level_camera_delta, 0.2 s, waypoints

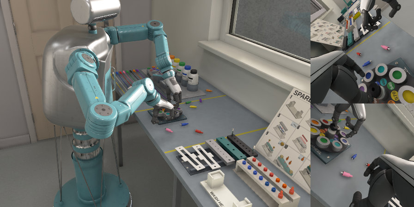R 46 652 1106, 0 100 0, 91 0 42, 28, tips 17 17 106, 16 76 107, 6 44 74. L 98 655 1292, 0 100 0, -61 -1 79, 28, tips 9 -15 125, 15 -71 126, 7 -44 74. Base. Camera 725, 1 45 89, 100 -1 0

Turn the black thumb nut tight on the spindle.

R500500499500500500499t500500500i500500500m500500500 L499499487499495499485t507485498i500500500m500500500 B500500500
